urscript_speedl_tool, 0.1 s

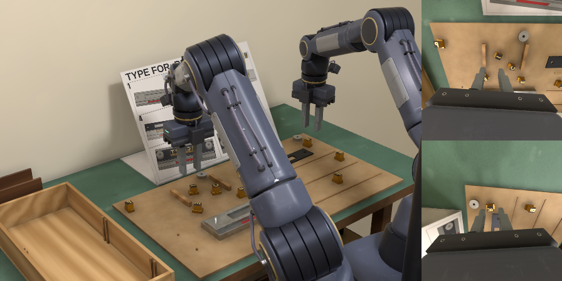R 266 729 1607, 0 100 0, 73 0 -68, 28. L -63 705 1326, 0 100 0, 84 0 54, 28. Base. Camera 803, -1 43 90, 100 2 0

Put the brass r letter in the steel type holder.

speedl(in_tool([-0.003, -0.007, 0.001, 0.00, 0.00, 0.00]), a=5) # right
rq_move(189) # right
speedl(in_tool([0.000, 0.000, 0.000, 0.00, 0.00, 0.00]), a=5) # left
rq_move(189) # left
set_base([0.000, 0.000, 0.00])
